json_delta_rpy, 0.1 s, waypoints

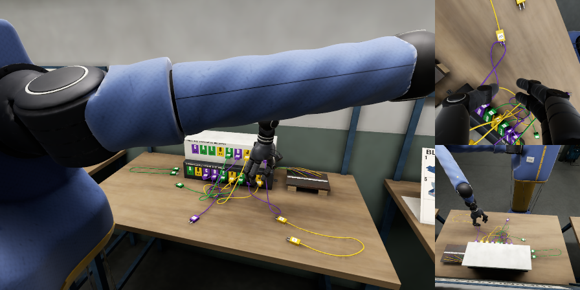R 653 -469 155, 8 9 -99, -78 62 0, 33, tips 0 -29 177, 15 27 178, -15 27 178. Base. Camera -222 -562 667, 88 27 -38, 29 -96 -2

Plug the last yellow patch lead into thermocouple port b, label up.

{"arm": {"position": {"x": -33.7, "y": -75.1, "z": -31.1}, "rotation": {"roll": -1.8, "pitch": 2.4, "yaw": 9.1}, "thumb": {"thumb_x": 0.0, "thumb_y": -0.3, "thumb_z": 0.3}, "index": {"index_x": 0.0, "index_y": 0.1, "index_z": -0.4}, "middle": {"middle_x": 0.0, "middle_y": 0.7, "middle_z": 0.7}}, "base": {"forward": -0.2, "left": 0.0, "turn_left": 0.0}}
